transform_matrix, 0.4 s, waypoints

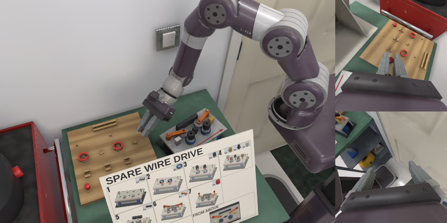R 271 -234 188, 32 59 -74, 82 -56 -9, 94. L 241 589 125, -26 69 -67, 93 36 0, 16. Base. Camera -293 706 884, 59 -23 -77, -36 -93 0
right matrix: 0.470 0.822 0.320 0.271 0.582 -0.562 0.588 -0.234 0.663 -0.090 -0.743 0.188; gripper: 0.094
left matrix: -0.242 0.933 -0.265 0.241 0.624 0.359 0.694 0.589 0.743 0.003 -0.669 0.125; gripper: 0.016
base: 0.000 0.000 0.000

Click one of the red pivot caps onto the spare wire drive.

right matrix: 0.470 0.822 0.321 0.271 0.581 -0.562 0.589 -0.234 0.665 -0.090 -0.742 0.188
left matrix: -0.284 0.900 -0.329 0.221 0.607 0.435 0.665 0.512 0.742 -0.011 -0.670 0.125; gripper: 0.000
base: 0.000 0.000 -0.001
